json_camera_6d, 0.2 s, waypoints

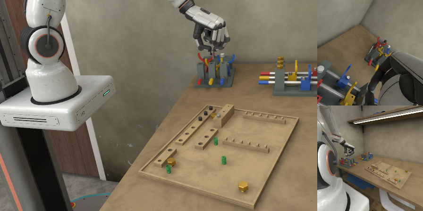R 214 -211 1339, 13 90 41, 94 2 -34, 0, tips 24 52 154, 26 79 156, 9 64 89, -14 61 80, -31 59 72. Base. Camera 541, -13 -90 -42
{"arm": {"position": [0.214, -0.211, 1.339], "rotation": [0.314, -0.435, 0.844, 0.940, 0.019, -0.340], "gripper": 0.000, "thumb": [0.024, 0.052, 0.154], "index": [0.026, 0.079, 0.156], "middle": [0.009, 0.064, 0.089], "ring": [-0.014, 0.061, 0.080], "little": [-0.031, 0.059, 0.072]}, "base": [0.000, 0.000, 0.000]}

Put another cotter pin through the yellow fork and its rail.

{"arm": {"position": [0.218, -0.194, 1.360], "rotation": [0.296, -0.451, 0.842, 0.946, 0.018, -0.323], "gripper": 0.000, "thumb": [0.025, 0.059, 0.151], "index": [0.027, 0.073, 0.153], "middle": [0.009, 0.064, 0.089], "ring": [-0.014, 0.061, 0.079], "little": [-0.031, 0.059, 0.072]}, "base": [0.000, 0.000, 0.000]}
